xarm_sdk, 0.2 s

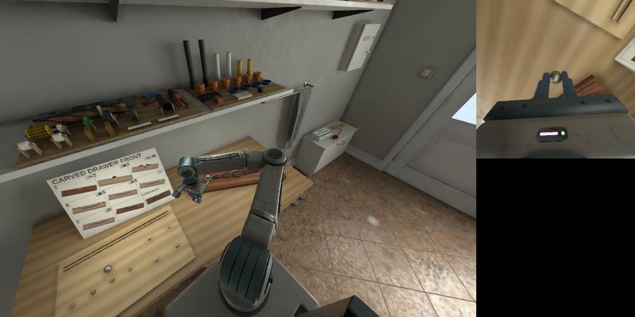R 460 -57 89, -1 1 -100, 92 40 0, 23. Base. Camera -14 94 765, 55 -50 -67, -67 -74 0
arm.set_servo_cartesian([459.9, -56.8, 88.6, -179.9, -0.5, 113.7])
arm.set_gripper_position(178)
base.move(0.0, 0.0, 0.0)

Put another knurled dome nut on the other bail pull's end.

arm.set_servo_cartesian([450.4, -122.6, 87.4, -179.9, -0.6, 118.0])
arm.set_gripper_position(79)
